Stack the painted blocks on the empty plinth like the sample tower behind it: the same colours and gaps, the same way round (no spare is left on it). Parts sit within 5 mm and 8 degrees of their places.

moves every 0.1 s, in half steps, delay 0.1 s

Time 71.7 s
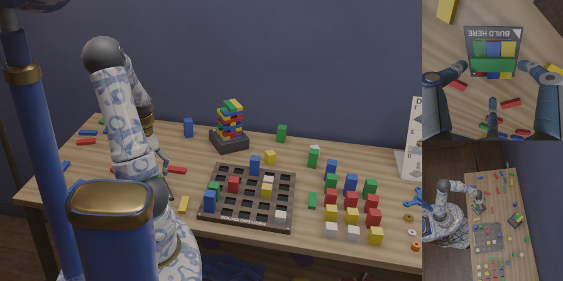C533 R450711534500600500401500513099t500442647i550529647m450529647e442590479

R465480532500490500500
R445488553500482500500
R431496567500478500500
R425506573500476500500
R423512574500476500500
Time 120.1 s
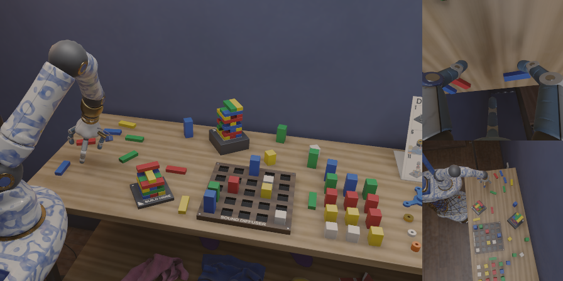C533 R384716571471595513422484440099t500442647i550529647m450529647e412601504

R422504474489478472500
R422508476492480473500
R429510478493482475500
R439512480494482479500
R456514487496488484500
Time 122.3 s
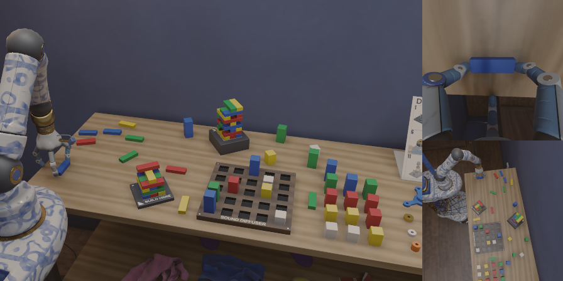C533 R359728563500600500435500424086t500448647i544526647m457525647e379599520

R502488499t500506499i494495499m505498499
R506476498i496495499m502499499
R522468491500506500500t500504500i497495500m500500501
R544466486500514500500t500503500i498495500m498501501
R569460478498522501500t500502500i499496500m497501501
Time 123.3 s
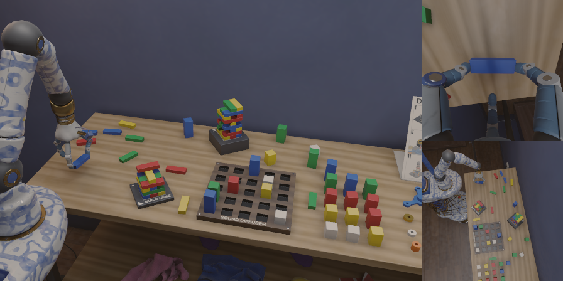C533 R384712555499600501417500444082t500450647i543526647m460523647e387588502

R597466468500530500500
R597468469500532500500
R597468469499532498500t500503500i497497500m501500500
R595470468499530498500t500504500i496496500m502499500
R597472468499530498500i495496500
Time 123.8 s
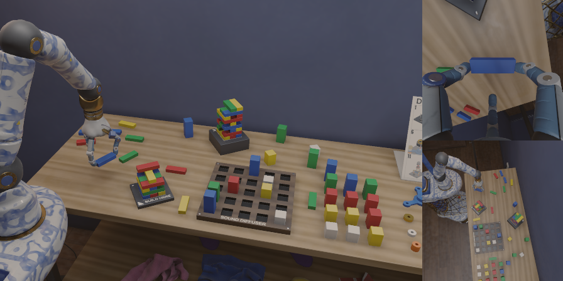C533 R411703546499600500404499470083t500450647i544526647m459524647e391584491

R599476467497530499500i496496500
R599478469497532499500t500503500i497496500
R597482469499532498500i498496500m499500500
R591492470500530500500t500502500i498497500
R582500473500526500500
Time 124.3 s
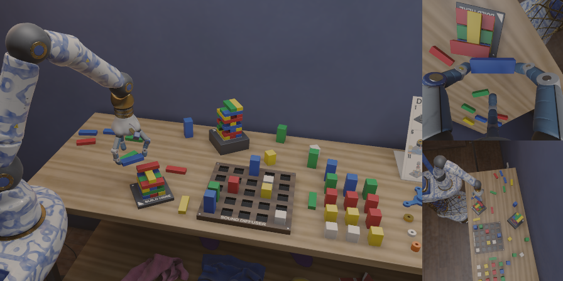C533 R435697538499600500400499497081t500450647i543526647m461523647e398585486

R555510481499516498500i499497500m499501500
R527516492499508498500m499501500
R509512496
Ri498497500
Rt500503500i496496500m501499500
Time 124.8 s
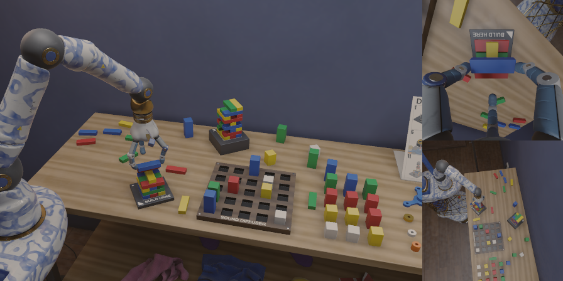C533 R451699533499600500401499514083t500450647i544526647m459524647e404588487

Rt500504499i495496499m502499499
hold
Rm501499500
Rt500503500i498496500m499500501
Rm499501501
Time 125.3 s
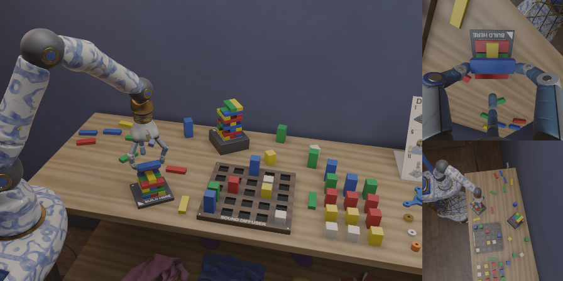C533 R451699533499600500401499514080t500450646i542526647m461522646e404588487

R501500502t500502500i499497500m498501500
R501506504
R500514504500502500500
R500522504
R499524503t500501500i499498500
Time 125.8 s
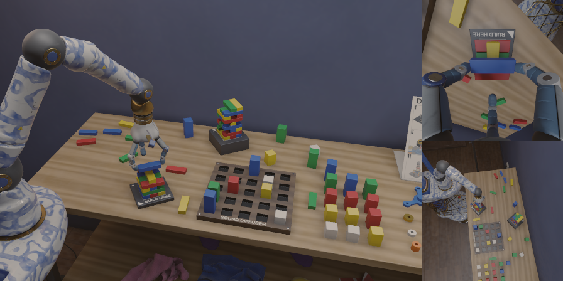C533 R451700533499600500401499514083t500450647i543526647m459523646e405589488

R499520503i500499500
R499514503t500499500i501500500
Rt500499500i501501500m499501500
R500502500t500498500i502501500m498501500
Rt500497500i502501500m497502500
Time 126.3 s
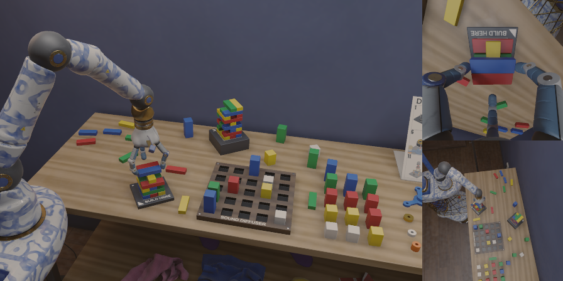C533 R451705534499600500401499514084t500448647i544527647m459524646e407590490

Rt500494500i505503500m493504500
Ri505502500m492504500
hold
Rm497502500
R500496500
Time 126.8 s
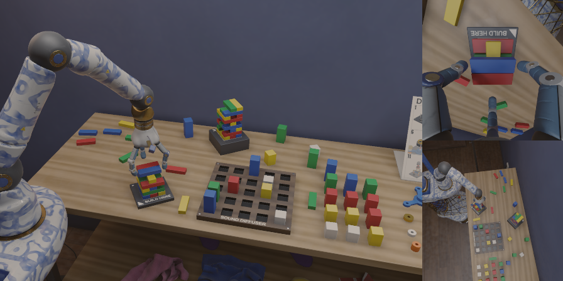C533 R451705534499600500401499514097t500443647i549529647m452527646e407590490

R500486500
R498476505
R492470524502506499500
R487472550504512500500
R479486574507516502500
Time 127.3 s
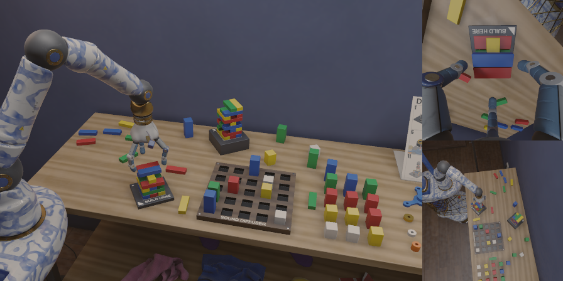C533 R450701536500600501401500516099t500442647i550529647m450529646e405589489

R473500594508518503500
R472508601508520503500
R471514603509522501500
R470518601511522500500
R470520601511522500500
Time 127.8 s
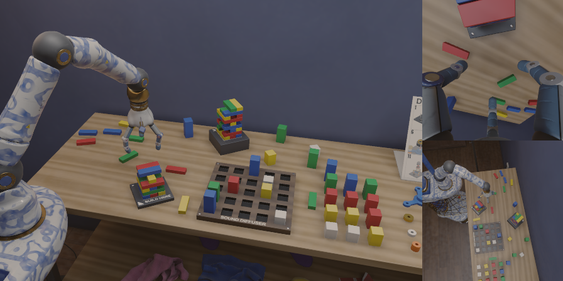C533 R444700558498600506405496531099t500442647i550529647m450529646e406594500

R470522601511522500500
R470524601511522500500
R471528599511520500500
R472530601512520498500
R473530598512522498500
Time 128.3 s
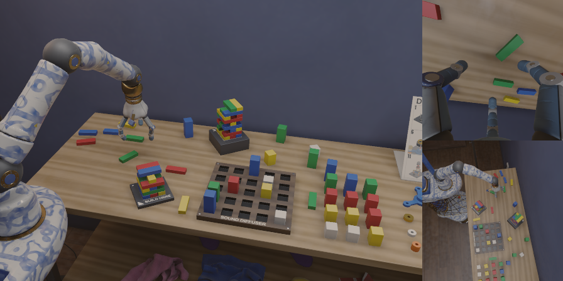C533 R435706587499599515414492550099t500442647i550529647m450529646e404605516

R470532597510522498500
R474534589510518498500
R477534579509516496500
R486528554507512497500
R492522531506506498500
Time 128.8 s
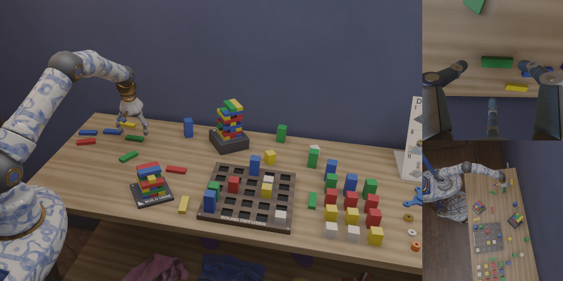C533 R427716615504597523426488566099t500442647i550529647m450529646e399619531

R499510513
hold
R500500500500500500500
hold
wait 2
R502508499
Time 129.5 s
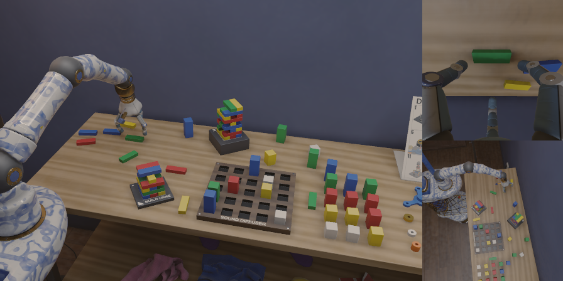C533 R426719619506597525427487568099t500442647i550529647m450529646e398623534

R504516499t500504500i498499500m503498500
R504524499t500506500i496498500m505497500
R501528497
R500524500i496497500m505497500
R500516500i496497500
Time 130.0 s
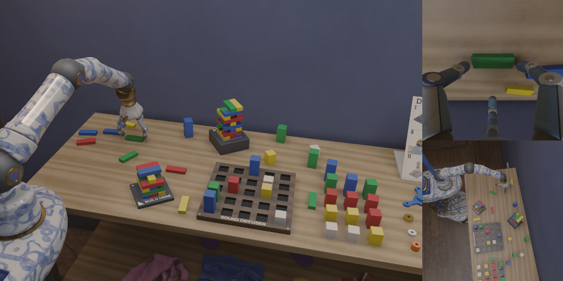C533 R427723619506597525427487568093t500446647i548528647m453527646e399626535

hold
Ri499500500
R500500500t500504500i496497500m505497500
Rt500505500i494497500m506496500
R500498500t500505500i494496500m506496500
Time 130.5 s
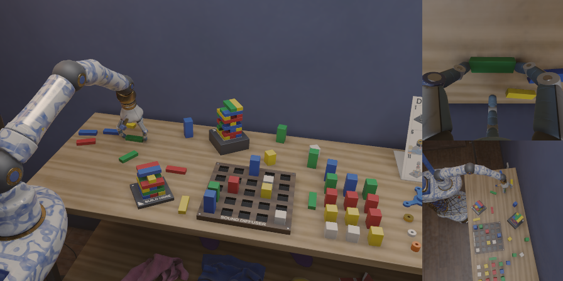C533 R427726619506597525427487568086t500448647i544526647m457525646e399627536

R499488498t500506499i493495499m505497499
R500476496t500505500i496495500m502499500
R506468476500496500500t500504500i497496500
R515464454500492500500t500503500i499496500m498501501
R522458429500486500500m498502500
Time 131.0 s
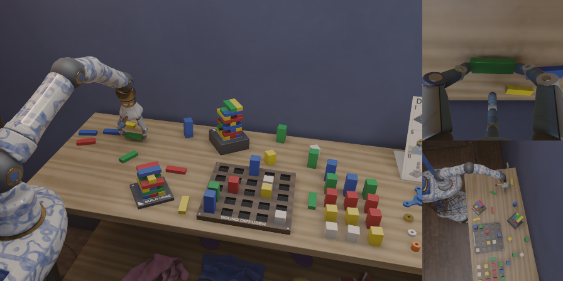C533 R427723618506597525427487567078t500450647i542526647m464521646e399623533

R525458414501482502500t500502500m498502500
R528460406499482503500i499497500m498501500
R530460403498482501500
R528462404498482501500t500502500
R528464399498480501500m499501500
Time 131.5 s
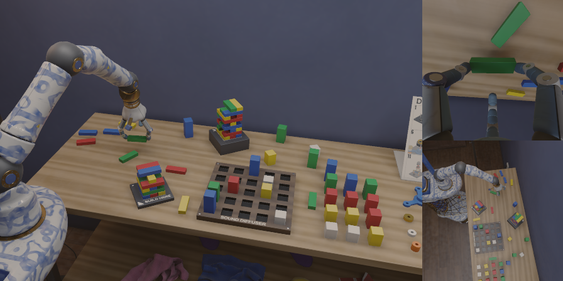C533 R434711594502596527417487555081t500450647i543526647m461522647e405605516

R529466401498480501500
R529468401499480503500
R531470401499480503500
R531470401499480503500e499470434
R530472399498480501500e494472438
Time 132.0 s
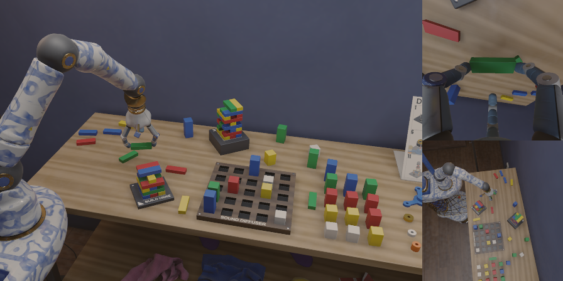C533 R441702570498596526409487540082t500450647i543526647m461523647e409593494

R529474401498482501500
R531478401499482503500
R530482399499480503500
R528490406498482501500
R524500418498484501500
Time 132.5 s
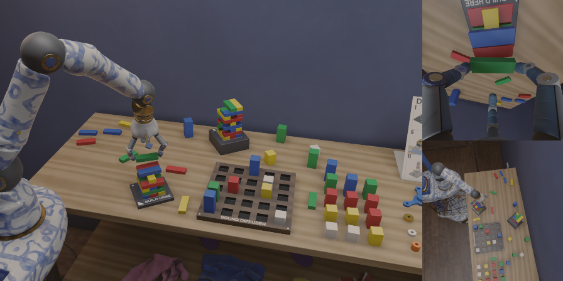C533 R450695539492596525403487521082t500450647i543526647m461523647e407587478

R516510447500488500500
R507516474500494500500
R503512490
hold
hold
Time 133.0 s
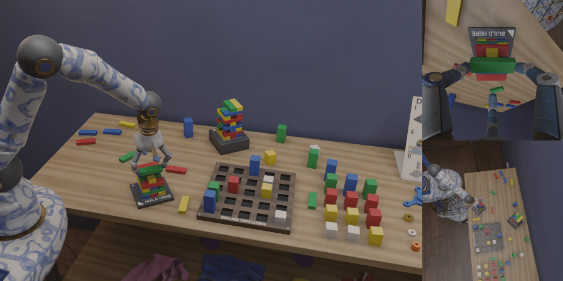C533 R453697526490596524402487513082t500450647i543526647m461523647e408587472

hold
hold
R502506499
R503514501500498500500
R501522502
R501524502t500501500i499498500
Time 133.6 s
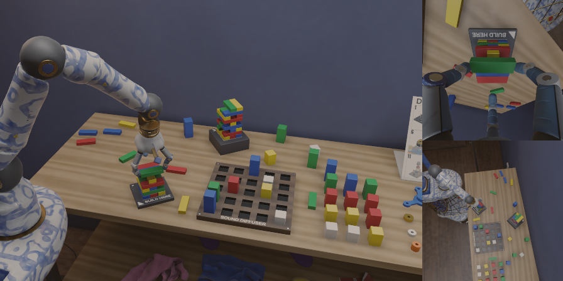C533 R454699526490597524402487512082t500450647i543526647m461523647e410588472

R501520502i500499500
R499514503t500499500i501500500
Rt500499500i501501500m499501500
Rt500498500i502501500m498501500
R500500500t500497500i502501500m497502500
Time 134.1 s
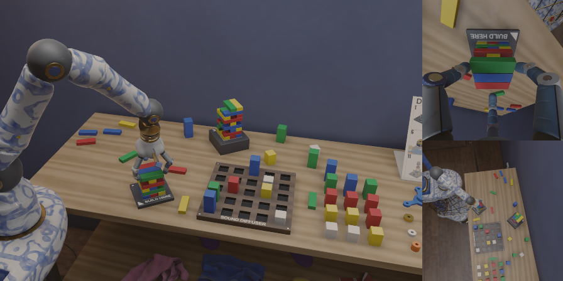C533 R454703527490597524402487512083t500449647i544527647m460523647e412590473

Rt500494500i505503500m493504500
Ri505502500m491505500
hold
hold
R500486500
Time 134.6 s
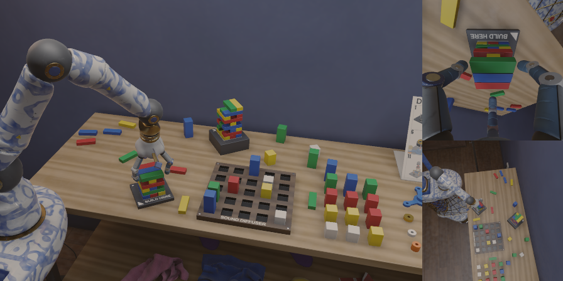C533 R454704527490597524402487512098t500443647i550529647m451528647e413590473

R503472501
R508464516496506500500m499500500
R515464535493516498500
R524476553490524497500
R531492565488530496500
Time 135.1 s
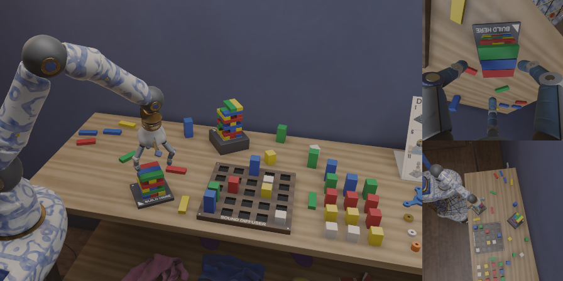C533 R456696531492597522402488518099t500442647i550529647m450529647e409588475

R536508572486532497500
R535518575486532497500
R536528572486532497500
R537540574486534497500
R535554575487534499500
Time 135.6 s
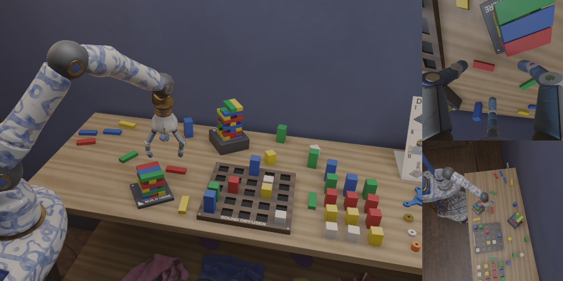C533 R466700551499600509413494550099t500442647i550529647m450529647e416597493

R533564569489530498500
R526572552491524499500
R518574536496516500500
R509558518497508499500
R502534506
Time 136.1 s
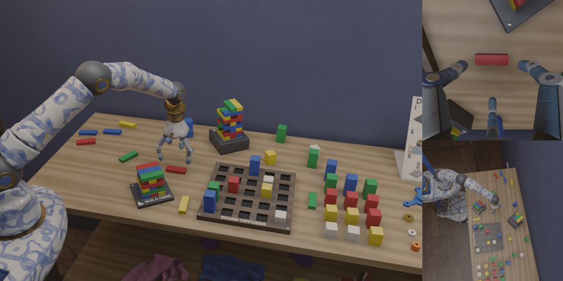C533 R473718565499600500427499568099t500442647i550529647m450529647e424618512

R500514500
hold
hold
hold
hold
R503508501500502500500
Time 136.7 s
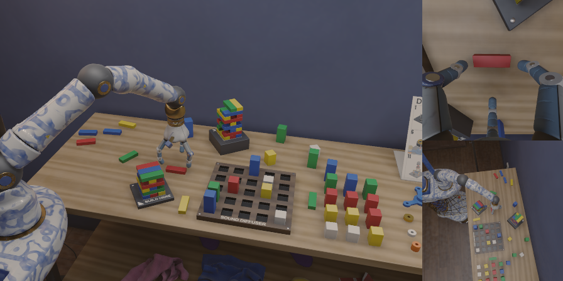C533 R473721566500600500427500568099t500442647i550529647m450529647e424620513

R503516501t500503500i499499500m503499500
R503522501t500505500i497498500m504498500
R502524499m504498500
R500522500i497498500m504497500
R500516500i497498500m504497500
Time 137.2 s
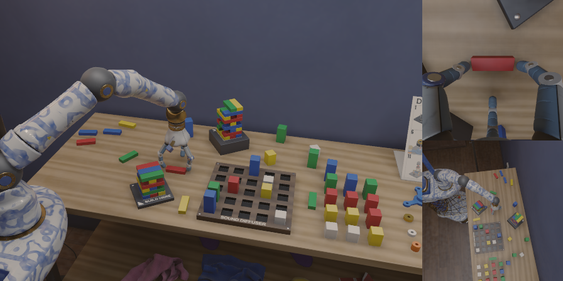C533 R474726566500600500428500569093t500446647i548528647m453527647e425623514

Rt500501500i496498500
Rt500502500m502499500
Rt500503500i497498500
Rt500502500i497498500m504498500
R500498500t500504499i494496499m507496499
R500488500
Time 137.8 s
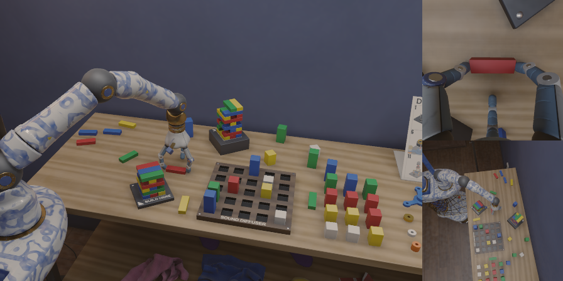C533 R474728566500600500428500569085t500449647i544526647m457525647e426624515

R499472498t500505499i494496499m506497499
R498446494500502500500t500505500m503498500
R494426489500508500500t500504500i497496500m501500500
R487414477500516500500t500503500i499496500m499501501
R482414464500524500500t500502500m498501501
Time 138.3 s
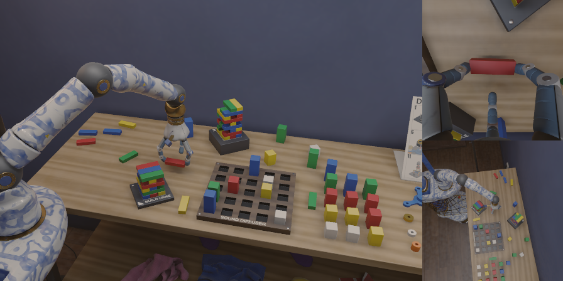C533 R474719565500600500429500570078t500450646i542526646m464520646e423618512

R477426457498530501500i499496500
R474440454498534501500i499497500m498501500
R473454450500536500500t500502500
R474464448501536502500t500501500
R475474450499534503500
